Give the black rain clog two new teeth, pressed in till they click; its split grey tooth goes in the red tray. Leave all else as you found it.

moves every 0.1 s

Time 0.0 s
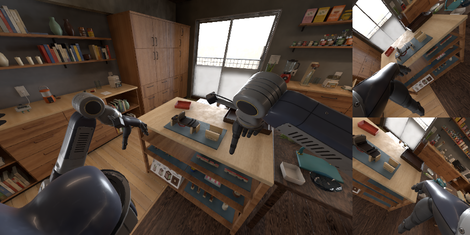C533 R555575328500600500562500578096t515488623i521606624m504606625r487607622l472604602e596546257 L456592349500600500438500422096t515512623i521394624m504394625r487393622l472396602e407603299 E538531

R500499498 L500499498
hold
L500501498
L499504497499500500500
L498508496497500500500
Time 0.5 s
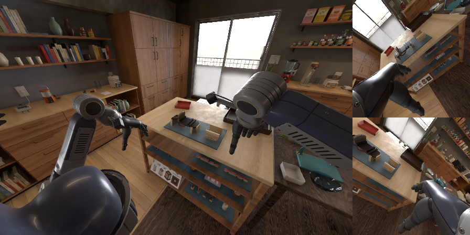C533 R555575328500600500562500578096t515488623i521606624m504606625r487607622l472604602e595546257 L456593349500600498438499422096t515512623i521394624m504394625r487393622l472396602e407604298 E538531

L497511495496500500500e498503492
L497514494496499500500e497504489
L496517492495499500500e499506488
L496520490494500500500e500508487
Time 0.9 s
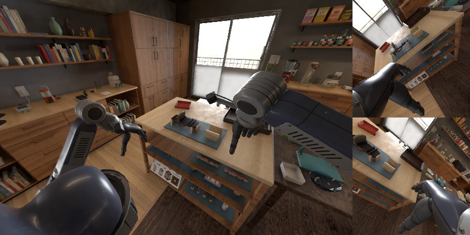C533 R555575328500600500562500578096t515488623i521606624m504606625r487607622l472604602e595546257 L454599347500600492438494421096t515512623i521394624m504394625r487393622l472396602e406606294 E538531

L496522488493500500500e500509485
L497524486492500499500e500509483
L498527484491500499500e501510481
L499529482490501498500e502511479
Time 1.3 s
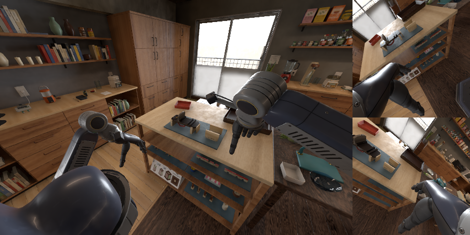C533 R555575328500600500562500578096t515488623i521606624m504606625r487607622l472604602e595546257 L453612340501597478438483423096t515512623i521394624m504394625r487393622l472396602e406610286 E538531

L501530479490501497500e504512478
L503530477490501496500e505513476
L505530475489501496500e506513476
L508530473489502495500e508513475
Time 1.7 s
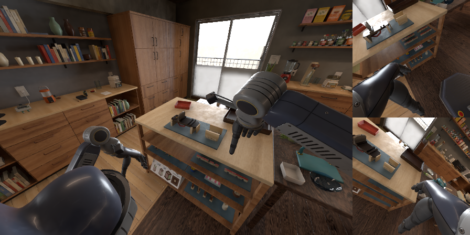C533 R555575328500600500562500578096t515488623i521606624m504606625r487607622l472604602e596546257 L455626329507592461435475428096t515512623i521394624m504394625r487393622l472396602e409616275 E538531

L512530472490503493500e511514474
L517528471490503491500e513515474
L521525470490503490500e516515475
L525522470491503489500e518515476
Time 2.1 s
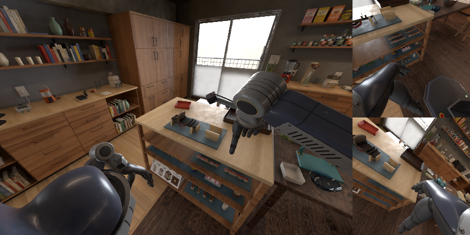C533 R555575328500600500562500578096t515488623i521606624m504606625r487607622l472604602e595546257 L463638316517583447428474435096t515512623i521394624m504394625r487393622l472396602e415623263 E538531

L529518470492504488500e521515477
L533514471493505487500e523515479
L536510473494505485500
L539505476496505484500
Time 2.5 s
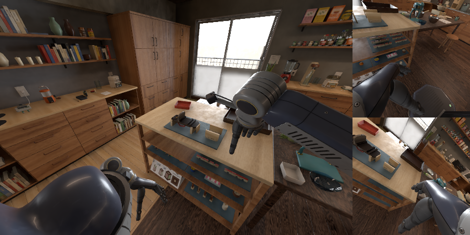C533 R555575328500600500562500578096t515488623i521606624m504606625r487607622l472604602e595546257 L479644303530572437419484443096t515512623i521394624m504394625r487393622l472396602e425630253 E538531

L542499479498506484500e529514487
L544494482499506483500e532515491
L544489486501506482500e533514494
L543483490504506482500e533513498
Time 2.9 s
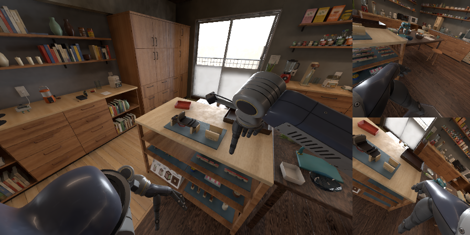C533 R555575328500600500562500578096t515488623i521606624m504606625r487607622l472604602e595546258 L498640296541563434413506452096t515512623i521394624m504394625r487393622l472396602e438636248 E538531

L542478493506506482500e534512502
L541475495507506482500e533512505
L538472497509506482500e531511510
L534469499511506483500e529509514
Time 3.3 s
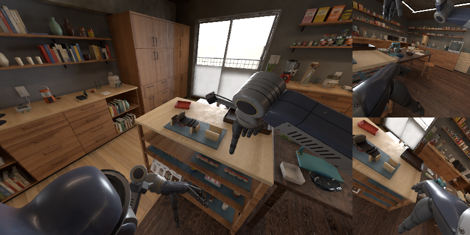C533 R555575328500600500562500578096t515488623i521606624m504606625r487607622l472604602e595546258 L516628295551558437414536463096t515512623i521394624m504394625r487393622l472396602e453641250 E538531

L530468501513506485500e527507518
L526467502515506486500e524506522
R500500499 L522468502516506487500e521505525
L519469501516507489500
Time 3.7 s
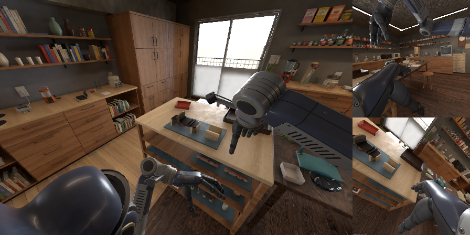C533 R555575328500600500562500578096t515488623i521606624m504606625r487607622l472604602e595546258 L528614296557561445421559483096t515512623i521394624m504394625r487393622l472396602e464644260 E538531

L515471500517507490500
L512474499518506492500e508500530
L509478499518506494500e502499532
L507482499519506496500e498497534
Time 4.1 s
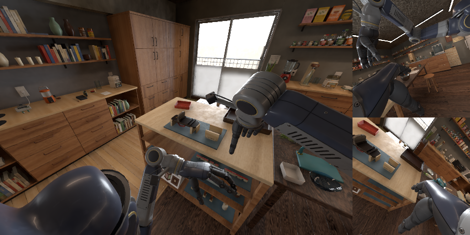C533 R555575328500600500562500578096t515488623i521606624m504606625r487607622l472604602e595546257 L532605297559567455427568505096t515512623i521394624m504394625r487393622l472396602e468644274 E538531

L505486498519507498500e496496533
L502491498518507499500e492494531
L500496497517506501500e488493529
L498500497516506503500e485492528
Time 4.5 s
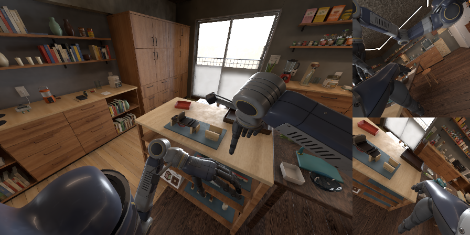C533 R555575328500600500562500578096t515488623i521606624m504606625r487607622l472604602e595546257 L533602297555578471429562534096t515512623i521394624m504394625r487393622l472396602e465642288 E538531

L496503497515506504500e482491527
L494507498514505505500e479490524
L492511498512505507500e477489522
L490513498511505508500e476487519
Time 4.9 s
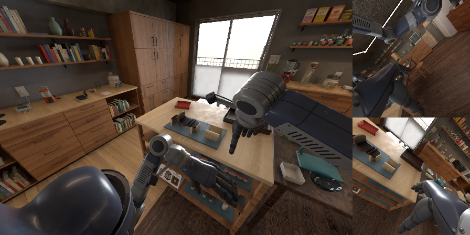C533 R555575328500600500562500578096t515488623i521606624m504606625r487607622l472604602e595546257 L530606297545588484428547551096t515512623i521394624m504394625r487393622l472396602e456637298 E538531

L489515499510505509500e475486517
L487517499509505509500e474485514
L486518498507504509500e474486511
L485518498506504510500e475485509
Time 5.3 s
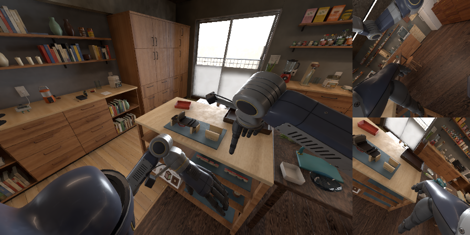C533 R555575328500600500562500578096t515488623i521606624m504606625r487607622l472604602e595546257 L524614297532594493426530561096t515512623i521394624m504394625r487393622l472396602e444631304 E538531

L484518498505504510500e476485507
L483517498504503509500e476486505
L483517498503503509500e477486504
L483516497502502509500e479486502
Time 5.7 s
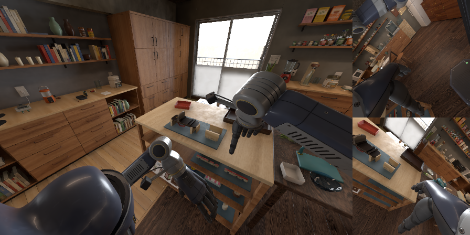C533 R555575328500600500562500578096t515488623i521606624m504606625r487607622l472604602e595546257 L516622297518598497426515566096t515512623i521394624m504394625r487393622l472396602e434625306 E538531

L483514497501502508500e481487500
L484513497501502508500e483488500
L485512496500501507500e485489499
L486510496500501506500e486490498
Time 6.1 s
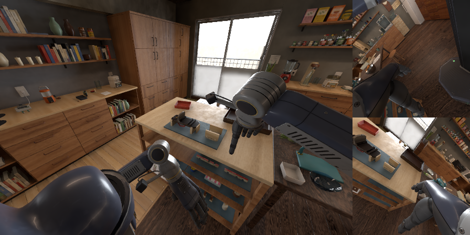C533 R555575328500600500562500578096t515488623i521606624m504606625r487607622l472604602e595546257 L508628296507600497427507567096t515512623i521394624m504394625r487393622l472396602e426620305 E538531

L488509497500501505500e489491499
L490507496499501505500e491492499
L491506496499501504500e493494499
L493504497500500503500e494495499
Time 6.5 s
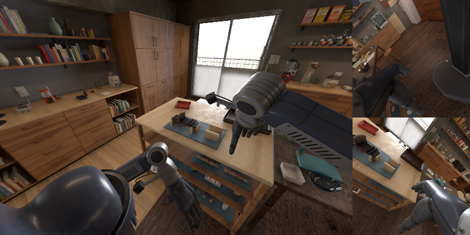C533 R555575328500600500562500578096t515488623i521606624m504606625r487607622l472604602e595546257 L504632295500600496427503569096t515512623i521394624m504394625r487393622l472396602e421617304 E538531

L495502498500500502500e496497500
L497501498e498497500
Le500499501
hold
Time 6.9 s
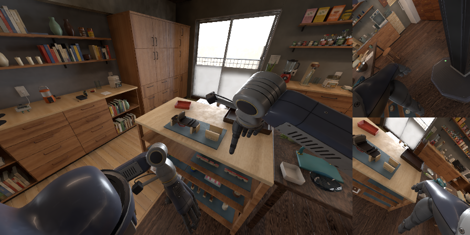C533 R555575328500600500562500578096t515488623i521606624m504606625r487607622l472604602e595546257 L502632295499600496427502568096t515512623i521394624m504394625r487393622l472396602e420615304 E538531

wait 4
L500499498
hold
hold
hold
Rr500499500
Ri501500500m501500500r500482501l500495503
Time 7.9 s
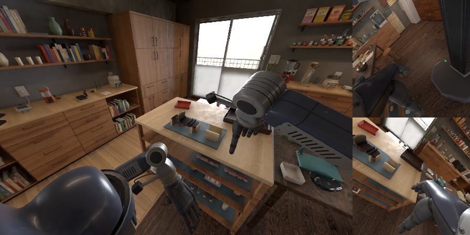C533 R555575328500600500562500578096t515488623i521606624m504606625r487606622l472604602e595546257 L502632295499600496427502568096t515512623i521394624m504394625r487393622l472396602e420616304 E538531

Ri502500500r501452490l503467506
Ri502500500m502500500r502438461l507440489
Rr502456449l507443460
Rr501482461l502470455
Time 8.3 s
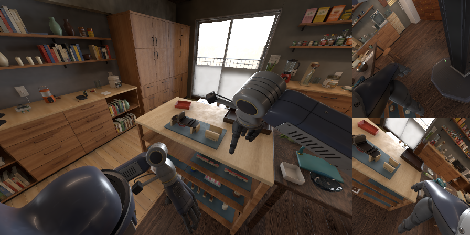C533 R555575328500600500562500578096t515488623i523606624m506606625r489541579l478539580e595546257 L502632295499600496427502569096t515512623i521394624m504394625r487393622l472396602e420616304 E538531

Rr501498481l500495471
Rl501501489
Rr500500495l501500495
Rl501500497 B501503500
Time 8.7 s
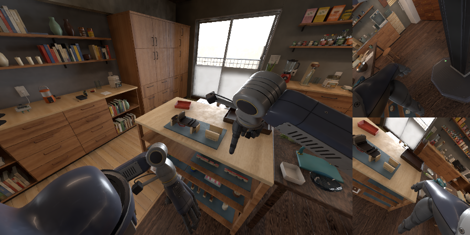C533 R555575328500600500562500578096t515488623i523606624m506606625r490540567l479539560e595546257 L502632295499600496427502568096t515512623i521394624m504394625r487393622l472396602e420616304 E538531

B504508499
B508515499
B511521498
B514527497
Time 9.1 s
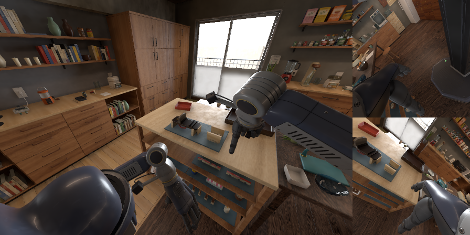C533 R555575328500600500562500578096t515488623i523606624m506606625r490540566l479539560e596546257 L502632295499600497427502569096t515512623i521394624m504394625r487393622l472396602e420616303 E538531

L499500500 B517533497
B520539497
B523543497
B525547496
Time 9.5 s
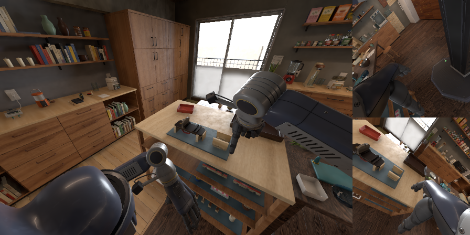C533 R555575328500600500562500578096t515488623i523606624m506606625r490540566l479539560e596546255 L503632295499600497427502569096t515512623i521394624m504394625r487393622l472396602e421616302 E538531

B526551495
B528555495
B530558495
B531560495
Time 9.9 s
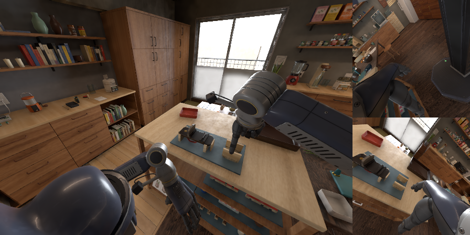C533 R555575328500600500562500578096t515488623i523606624m506606625r490540566l479539560e597546255 L502632295499600497427502568096t515512623i521394624m504394625r487393622l472396602e421616301 E538531

B532562495
B533563495
B533563494
B532562494
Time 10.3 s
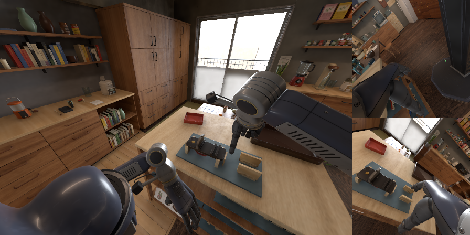C533 R555575328500600500562500578096t515488623i523606624m506606625r490540566l479539560e595546257 L503632295499600496427502568096t515512623i521394624m504394625r487393622l472396602e420616304 E538531

B532561495
B531560495
B530558495
B529555495
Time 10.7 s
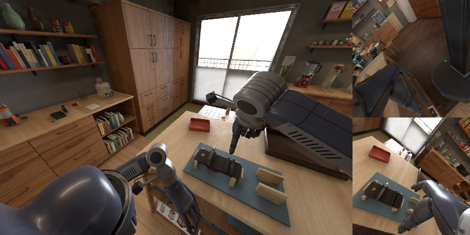C533 R555575328500600500562500578096t515488623i523606624m506606625r490540566l479539560e597546254 L503632294499600496427502568096t515512623i521394624m504394625r487393622l472396602e421616300 E538531

B527551495
B524547496
B522542496
B520538497
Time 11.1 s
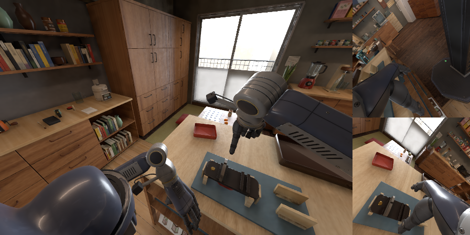C533 R555575328500600500562500578096t515488623i523606624m506606625r490540566l479539560e597546255 L503632294499600496427502569096t515512623i521394624m504394625r487393622l472396602e421615301 E538531

B517533497
B514527498
B510520498
B507514499
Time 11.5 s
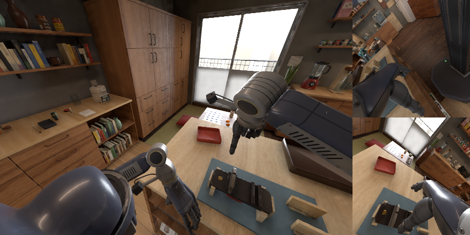C533 R555575328500600500562500578096t515488623i523606624m506606625r490540566l479539560e596546255 L503632294499600496427502568096t515512623i521394624m504394625r487393622l472396602e420615302 E538531

B504508499
hold
hold
hold
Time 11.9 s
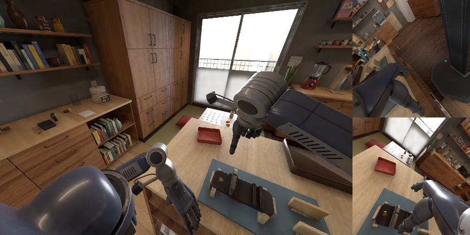C533 R555575328500600500562500578096t515488623i523606624m506606625r490540566l479539560e595546257 L503632294499600496427502569096t515512623i521394624m504394625r487393622l472396602e420616304 E538531

hold
hold
E495500
E475501
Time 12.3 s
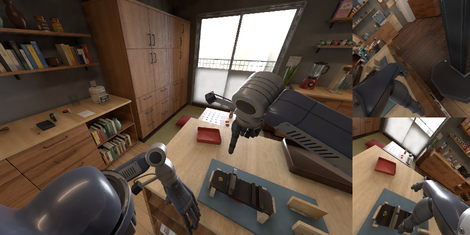C533 R553575329500600500561500579096t515488623i523606624m506606625r490540566l479539560e595546258 L502632295499600496426502568096t515512623i521394624m504394625r487393622l472396602e419616303 E537531

E443503
E410505
E384506
E373506
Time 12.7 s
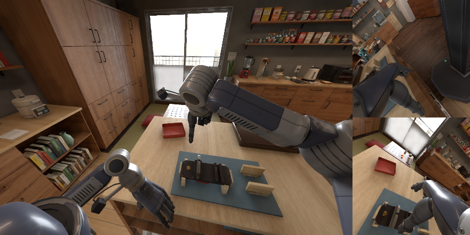C534 R510575341500600500526500596096t515488623i523606624m506606625r490540566l479539560e575546292 L475631290501600496406502534096t515512623i521394624m504394625r487393622l472396602e396615266 E515532

E379506
E400505
E434503
hold
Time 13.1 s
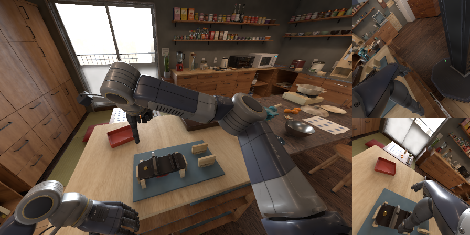C535 R463574336500600500486500599096t515488623i523606624m506606625r490540566l479539560e543545317 L452631275502600497400502494096t515512623i521394624m504394625r487393622l472396602e388615221 E491533

hold
hold
hold
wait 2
R504502500t500502501i500497501m500498500 L501496499t500499500i500501500m500502500r500502500l500501501
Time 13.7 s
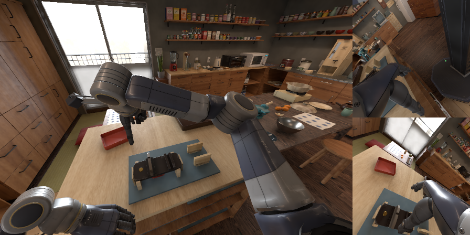C535 R460574335500600500483500599096t515488623i523606624m506606625r490540566l479539560e540545318 L451631274502600497400502491096t515512623i521394624m504394625r487393622l472396602e389615218 E490533

R507506500500499501500t500510501i500487501m500490500 L501491500t500490501i500510501m500510500r500510500l500507504
R511512502500498502500t500511501i500485501m500488500 L502484503501500500500t500489501i500513501m500512500r500512500l500508504
R516518503500497503500t500514501i501489500m500488500 L504478507502499501500t500485501i500514501m500512500r500512500l501508504
R518521504499496504500t500512500i501490500m500488500 L507475516504498502500t500487500i500512500m500512500r500512500l501509504
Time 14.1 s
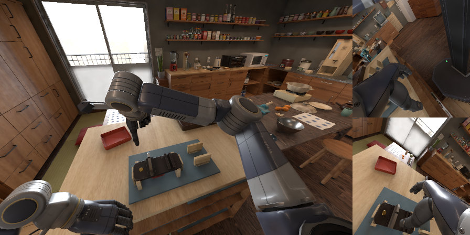C535 R465579336498600500480500598078t515500624i523591626m506594625r490540566l479539560e547550320 L451624275502600498400502490079t515500624i521408626m504406625r488405622l472404606e386612224 E490533

R518521504499496504500t500512500i500489500m500488500 L509474523506497502500t500488500i500511500m500512500r500512500l500508503
R518521503500496503500t500512500i500489500m500488500e528516502 L510474526507497501500t500488500i500511500m500512500r500512500l500510502
R518521502500496503500t500504500i500499500m500498500e527515500 L510475527508497501500t500488500i500512500m500512500r500512500l500513500
R518521503499496503500t501518498i499493499m500492498r500501498l500500498 L511478527508497502500t500490500i500511500m500512500r500512500l500511500
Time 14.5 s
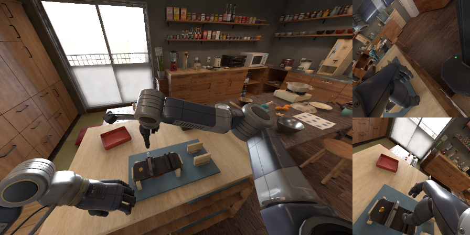C535 R472589337492600499474499597053t515513625i524580626m506581625r490540566l479539560e559557321 L455613287499600509401500486049t515485624i521422626m504421625r488420622l473417610e381603240 E490533

R518521504499496503500t500503500i500498500m500496500r500501500l501500500 L511482527508497502500t500492500i500506500m500505500r500505500l500510500e497479530
R519522503500496503500t500502500i500497500m500497500l500500501 L510490528508497502500t500498500i500504500m500505500r500505500l500505500
R519522503500497503500t499495500m500500501r500500501l500500501 L510497527508497502500t500497500
R518521503499497503500 L510500527508497501500t500498499i500503499l500501500
